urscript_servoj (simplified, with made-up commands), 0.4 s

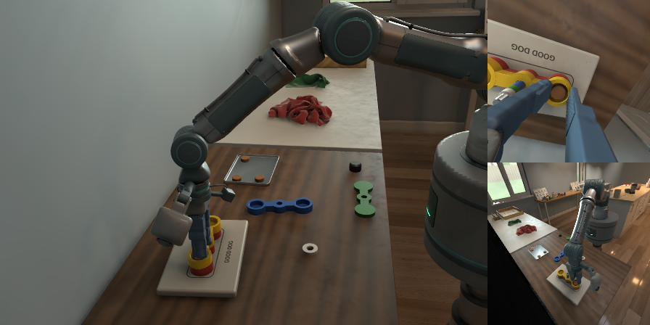R joints -28 64 64 7 50 9, 647 354 86, -3 10 -99, -24 97 10, 30. Torso joints 272. Base. Camera 233 1086 725, 33 -83 -45, -94 -35 -6
servoj([-0.4865, 1.1243, 1.1159, 0.1272, 0.8802, 0.1640])
rq_move(169)
set_torso([0.272])
set_base([0.000, 0.000, 0.0000])

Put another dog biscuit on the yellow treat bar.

servoj([-0.4837, 1.1207, 1.1225, 0.1286, 0.8777, 0.1599])
